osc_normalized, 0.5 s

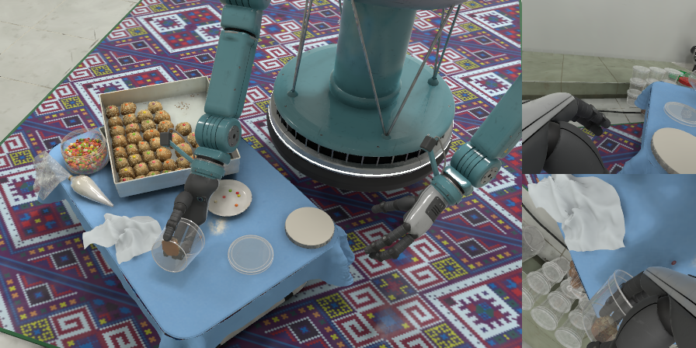R 596 -262 85, 100 -6 2, 2 0 -100, 31, tips 15 24 124, 21 69 125, 4 70 125. L 420 87 38, 3 -75 -66, -100 -4 0, 92, tips 15 7 124, 21 -100 125, 4 -100 125. Camera 1102 39 851, -67 -18 -72, -28 96 2

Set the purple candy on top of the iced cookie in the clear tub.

[0.035, -0.005, 0.018, 0.015, 0.415, 0.000, 0.67, 0.000, 0.000, 0.000, 0.000, 0.000, 0.000, 0.000, 0.000, 0.000, 0.000, 0.000, 0.000, 0.000, 0.000, 0.000, -0.91, 0.000, 0.000, 0.000, 0.000, 0.000, 0.000, 0.000, 0.000, 0.000]
